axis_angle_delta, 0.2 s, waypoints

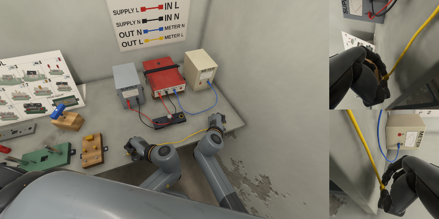R 511 -200 28, 39 -69 -61, 91 37 16, 0, tips 17 33 107, 25 55 109, 6 44 72, -13 40 64. L 276 203 29, -34 60 -73, -77 -62 -15, 0, tips 16 -34 108, 25 -56 109, 6 -44 69, -13 -40 60. Base. Head 12 55. Camera 121 15 634, 56 12 -82, 21 -98 0

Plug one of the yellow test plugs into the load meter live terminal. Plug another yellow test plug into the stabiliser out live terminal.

right position: 0.0 0.1 0.4; rotation: -0.95 -0.01 -0.31 0.1; thumb: 0.2 0.9 -0.5; index: -0.1 -0.9 -0.6; middle: 0.0 0.0 -0.2; ring: 0.0 0.0 -0.2
left position: 0.0 0.0 0.4; rotation: 0.95 0.04 0.32 0.1; thumb: 0.3 -1.0 -0.5; index: -0.1 0.9 -0.6; middle: 0.0 0.0 -0.2; ring: 0.0 0.0 -0.2
base: 0.0 0.0 0.0
head: -0.1 0.0
